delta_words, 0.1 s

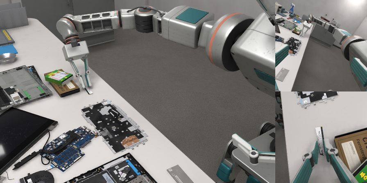R -238 641 1102, 27 82 -50, -88 0 -48, 15. L 257 388 503, -46 7 88, 84 -27 46, 144. Camera 662, -1 53 85, 100 2 0

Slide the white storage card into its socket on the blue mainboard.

R right 4 up 18 near 18 cw 3 close 4 L right 0
